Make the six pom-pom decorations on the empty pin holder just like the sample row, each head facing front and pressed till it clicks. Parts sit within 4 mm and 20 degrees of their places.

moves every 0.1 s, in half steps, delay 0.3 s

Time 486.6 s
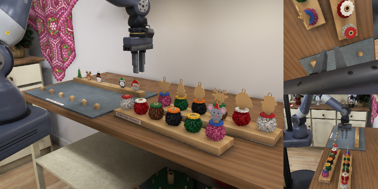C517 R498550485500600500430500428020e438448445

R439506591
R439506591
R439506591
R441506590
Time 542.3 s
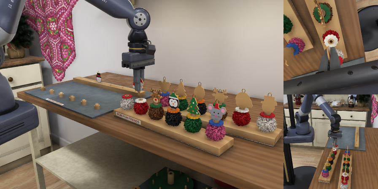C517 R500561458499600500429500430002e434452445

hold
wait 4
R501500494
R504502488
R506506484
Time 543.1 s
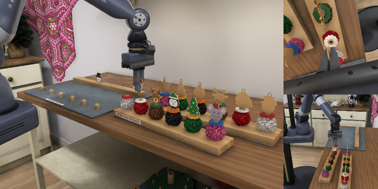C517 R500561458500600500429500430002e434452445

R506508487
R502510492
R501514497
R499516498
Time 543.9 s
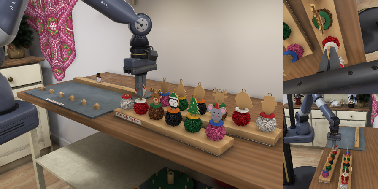C517 R502565455500600500429500430002e437454444

R498516501
R498520501
R497524499
R497528499
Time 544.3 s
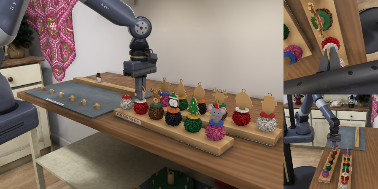C517 R502567455500600500429500430002e438454444

R497528499
R497528499
hold
hold
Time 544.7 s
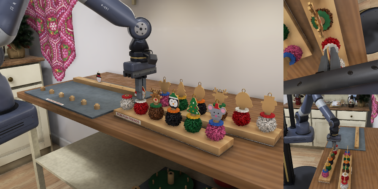C517 R502568455501600500429501430002e438455444

R498520501
R498512501
R498504501
R497498499
R497494499
R498492501
hold
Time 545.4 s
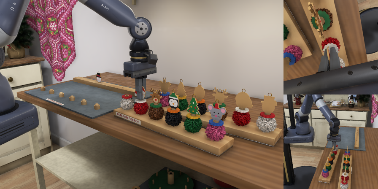C517 R502568455500600500429500430002e438455445

hold
hold
R499500498
R499504498
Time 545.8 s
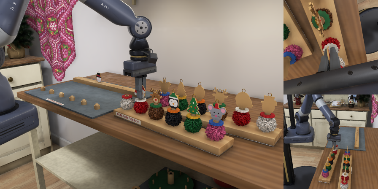C517 R502567455500600500429500430002e438454444

hold
R498502501
hold
hold
R497500499501500502518
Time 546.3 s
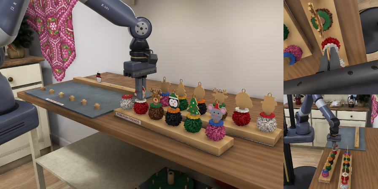C517 R502567455500600500429500430002e438455444

hold
R500500500
hold
hold
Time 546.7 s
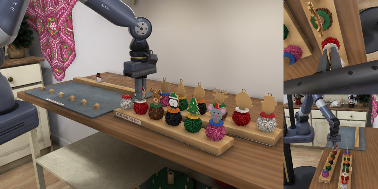C517 R501567455499600500429500430011e438455444

hold
R497480499
R499458498
R500438500
R498432501
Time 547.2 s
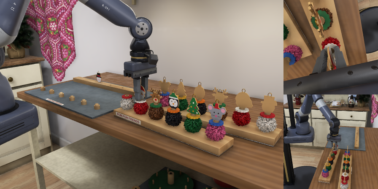C517 R502567455499600500429500430020e439455444

R497434507
R492446514
R483464537
R472480560500498500500
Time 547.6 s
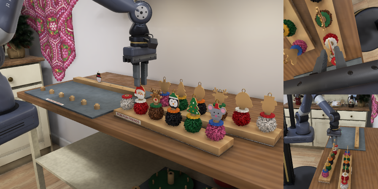C517 R501554455500600500429500430020e433451444

R462498581
R455506593
R452512597
R452512597500498500500
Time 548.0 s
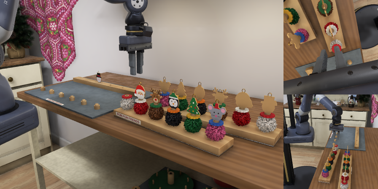C517 R498547463500600500429500429020e427447446

R455512597
R455512597
R454512596
R452510597500498500500
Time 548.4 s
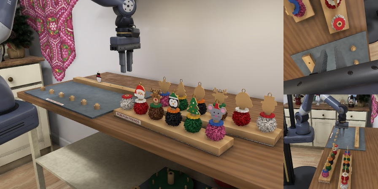C517 R488550484500600500430500429020e423447454

R454510596
R454512596
R456512594
R456510594502498499500
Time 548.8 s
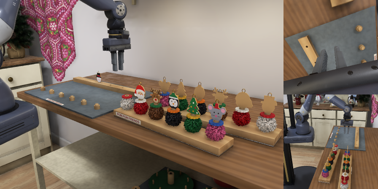C517 R477552508500600499431500428020e421448464

R455510597
R455512597
R454512596501498502500
R456512594
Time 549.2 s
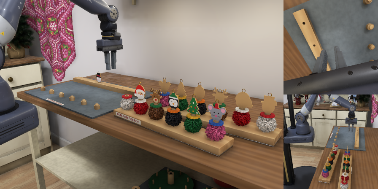C517 R467555529500600500431500427020e419452474

R459512588
R462512581502498499500
R465512572
R471514559
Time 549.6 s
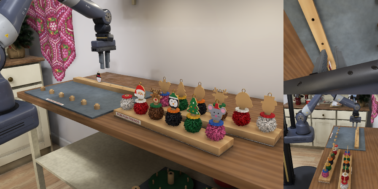C517 R457558550500600500432500427020e417459487

R476514548
R481514538
R487510527
R490506518
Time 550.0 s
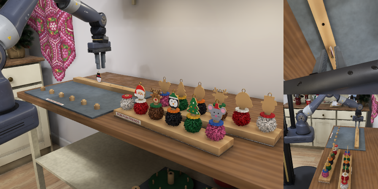C517 R449561565500600500433500426020e415466496

R495504508
hold
hold
hold
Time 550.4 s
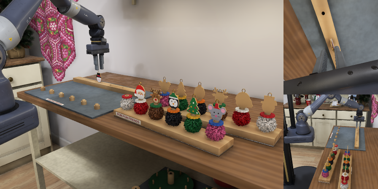C517 R447563571500600500433500426020e414471501

hold
hold
R501498497
hold
R501498497
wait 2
R497510495
R495524492
R495538492
R497546495
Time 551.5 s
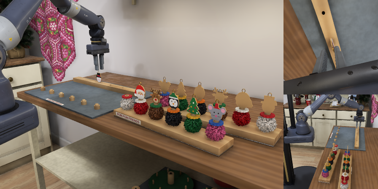C517 R447564571500600500433500426020e414471501

R499548498
R499540498
R501530497
R501520497
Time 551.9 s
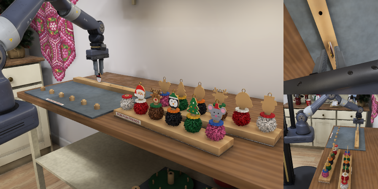C517 R446570570500600500433500426020e414473503

R501510497
hold
hold
hold
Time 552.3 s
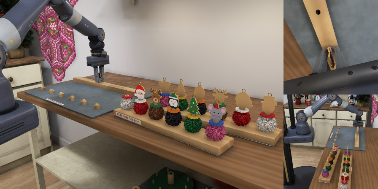C517 R446579570500600500433500426020e415476505

R499498498500500500480
hold
hold
hold
hold
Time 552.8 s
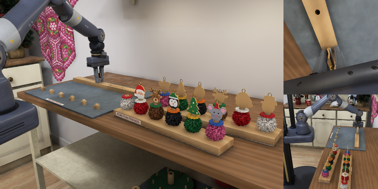C517 R446579570500600500433500426020e415477505

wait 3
R501480497
R502460496
R505450485
R513452468
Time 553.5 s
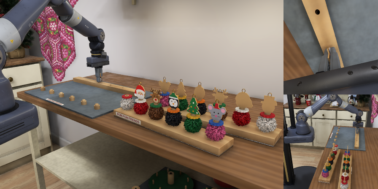C517 R446579570500600500433500426002e415477505

R523462443
R533472417
R537480405498502501500
R541484400
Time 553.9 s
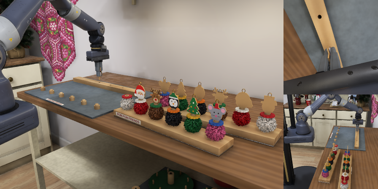C517 R447571568500600500433500426002e415471500

R539486402500502500500
R539486402
R538486400
R539486402
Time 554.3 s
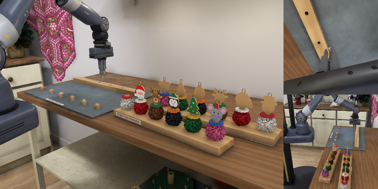C517 R455566548500600500432500427002e417461489

R541486400500502500500
R539486402
R538486400498502501500
R539486402
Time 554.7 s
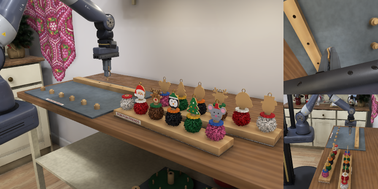C517 R464563526500600501431500427002e419453476

R539486402499502498500
R539486404
R536490408500502500500
R534494416
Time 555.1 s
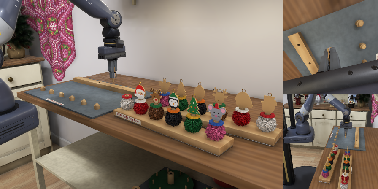C517 R473560505499600500430500428002e421449465

R529500427
R524504437
R520508449499502498500
R516510459
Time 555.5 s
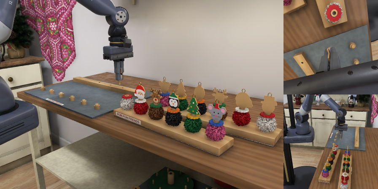C517 R481558488499600501430500429002e423447456

R510510470
R506508480
R504504491
hold
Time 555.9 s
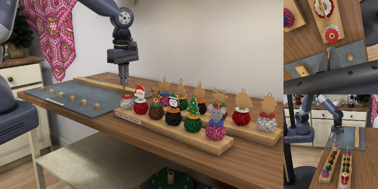C517 R486560474500600500429500430002e426447451

R500498500
hold
hold
hold
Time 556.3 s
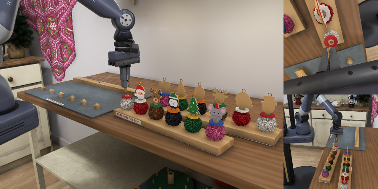C517 R488561471500600500429500430002e427448450

hold
R498500501
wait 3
R500500493
R503502486
R506504484
R506508487
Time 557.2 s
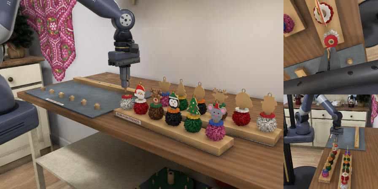C517 R487561471500600500429500430002e427448450

R504512491
R500514496
R499516498
R500516500
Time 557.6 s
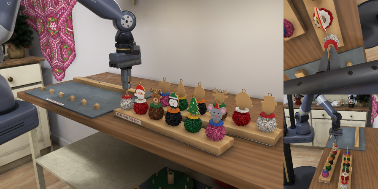C517 R489562469500600500429500430002e428448449

R500516500
R497514499
R497514499
R497514499
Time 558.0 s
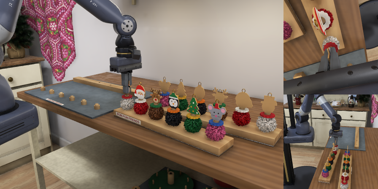C517 R489566468500600500429500430002e430450450

R499518498
R499524498
R499528498
R497528499
